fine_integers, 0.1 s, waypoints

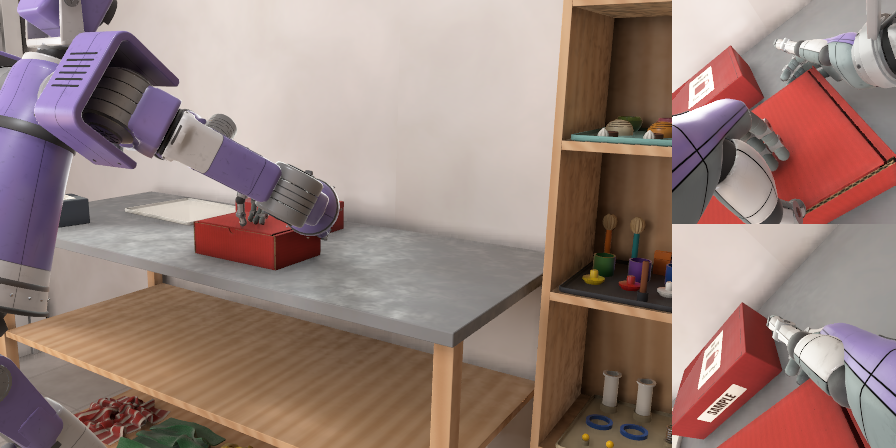R 668 -67 79, 21 95 -25, 89 -29 -34, 0, tips 64 96 80, 23 80 105, 5 84 111, -13 77 106. L 531 -36 101, -10 0 -100, -100 -1 10, 42, tips 15 -23 123, 20 -82 126, 4 -78 125, -12 -78 122. Base. Camera -634 -1095 433, 80 56 -21, 57 -82 1
66769,-6670,7863,-17097,-9224,-9866,0,6435,9603,8022,2322,8035,10521,500,8386,11102,-1324,7734,10583,53084,-3592,10084,21819,-21610,-1046,4221,1541,-2300,12343,2038,-8214,12552,387,-7827,12499,-1208,-7798,12152,0,0,0

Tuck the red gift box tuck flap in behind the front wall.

66779,-6675,7956,-17152,-9140,-9927,0,6439,9607,8015,2323,8023,10517,504,8413,11063,-1326,7609,10491,53083,-3592,9737,21385,-21178,-1888,5308,1541,-1100,12443,2138,-8214,12552,387,-8227,12499,-1208,-8282,12151,21,25,-7
